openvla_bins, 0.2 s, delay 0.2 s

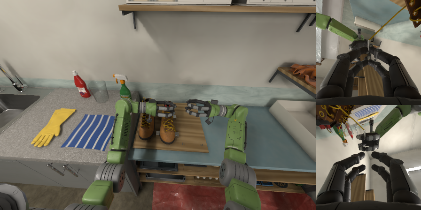R 161 8 622, -99 -13 3, -8 44 -89, 14, tips 18 -15 147, 18 15 147, -18 15 147, -18 -15 147. L 82 21 645, 99 5 16, -12 -45 88, 1, tips 19 8 147, 18 -8 146, -18 -5 147, -18 6 147. Base. Camera 723, 1 -74 -67

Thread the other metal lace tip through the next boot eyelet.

114 131 130 118 121 135 28 128 128 128 128 128 128 128 128 128 128 128 128 123 124 121 117 147 111 1 128 129 128 128 128 128 128 127 128 128 128 128 128 128 128
